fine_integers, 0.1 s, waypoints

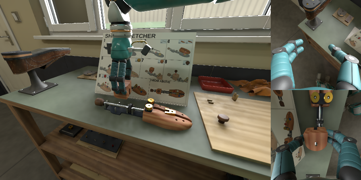R 526 -13 102, 0 0 -100, -93 36 0, 53, tips 0 -35 145, 12 35 146, -12 35 147. L 507 349 259, 60 16 -79, 26 -97 0, 69, tips 0 44 145, 12 -43 147, -12 -43 147. Base. Head -7 28. Camera 197 -11 254, 88 -11 -46, -12 -99 0
52597,-1306,10212,17718,-25902,14,5261,0,-3503,14513,1151,3459,14633,-1152,3477,14654,50675,34937,25899,-28664,-3761,-9941,6941,0,4393,14547,1152,-4260,14671,-1151,-4254,14664,0,0,0,-1214,4804

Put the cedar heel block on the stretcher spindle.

52244,753,9112,16919,-26430,13,3764,0,-1827,14147,1151,2159,14416,-1152,2285,14439,50662,34877,25912,-28674,-3754,-9952,6969,0,4388,14547,1151,-4267,14671,-1151,-4287,14666,20,46,7,-1067,4796
